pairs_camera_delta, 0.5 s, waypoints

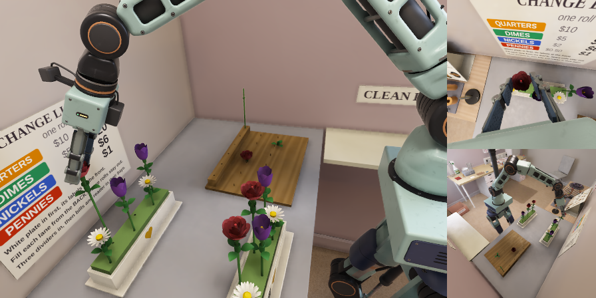R -294 33 551, -42 76 50, -6 -58 82, 45. Base. Camera 615, -8 -84 -54

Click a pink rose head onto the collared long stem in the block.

position x=+1 y=+10 z=+7 rotation rx=-0.3 ry=+0.2 rz=-0.3 grip=-21 | base forward=+0 left=+0 turn_left=+0.0
